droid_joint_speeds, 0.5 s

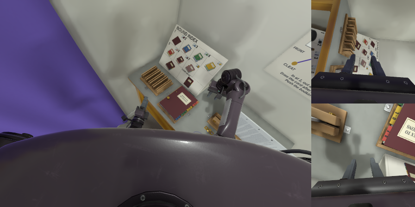R joints 14 1 23 82 -40 -97 38, 498 -330 94, 0 0 -100, 36 93 0, 36. L joints -16 23 -50 90 44 17 -69, 430 87 113, 98 -21 -5, 5 -1 100, 40. Torso joints 835. Base. Camera 114 4 763, 42 3 -91, 8 -100 0

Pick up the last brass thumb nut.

[0.21, 0.44, 0.44, -0.54, -0.96, 0.18, -1.36, 0.67, 0.00, 0.00, 0.00, 0.01, 0.00, 0.00, 0.00, 0.64, -0.001, 0.000, 0.000, 0.000]
